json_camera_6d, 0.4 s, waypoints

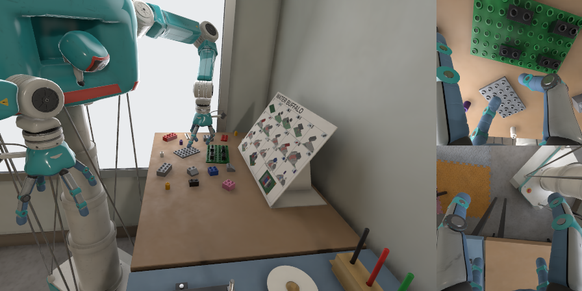R -326 109 505, -6 90 43, 48 -35 80, 126, tips 0 -73 123, 72 0 123, 0 72 123, -72 0 123. L -69 -21 1026, -6 90 42, 87 26 -43, 39, tips 0 26 123, 95 0 110, 0 -26 123, -93 0 111. Base. Camera 478, 6 -90 -42
{"right": {"position": [-0.326, 0.109, 0.505], "rotation": [-0.876, -0.252, 0.412, 0.479, -0.353, 0.803], "gripper": 0.126, "thumb": [0.000, -0.073, 0.123], "index": [0.072, 0.000, 0.123], "middle": [0.000, 0.072, 0.123], "ring": [-0.072, 0.000, 0.123]}, "left": {"position": [-0.069, -0.021, 1.026], "rotation": [0.499, -0.341, 0.797, 0.865, 0.255, -0.432], "gripper": 0.039, "thumb": [0.000, 0.026, 0.123], "index": [0.095, 0.000, 0.110], "middle": [0.000, -0.026, 0.123], "ring": [-0.093, 0.000, 0.111]}, "base": [0.000, 0.000, 0.000]}

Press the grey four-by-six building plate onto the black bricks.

{"right": {"position": [-0.326, 0.109, 0.505], "rotation": [-0.876, -0.251, 0.412, 0.479, -0.353, 0.803], "gripper": 0.126, "thumb": [0.000, -0.073, 0.123], "index": [0.072, 0.000, 0.123], "middle": [0.000, 0.072, 0.123], "ring": [-0.072, 0.000, 0.123]}, "left": {"position": [-0.126, -0.018, 1.021], "rotation": [0.684, -0.266, 0.679, 0.727, 0.328, -0.603], "gripper": 0.039, "thumb": [0.000, 0.026, 0.123], "index": [0.097, 0.000, 0.109], "middle": [0.000, -0.026, 0.123], "ring": [-0.096, 0.000, 0.109]}, "base": [0.000, 0.000, 0.000]}
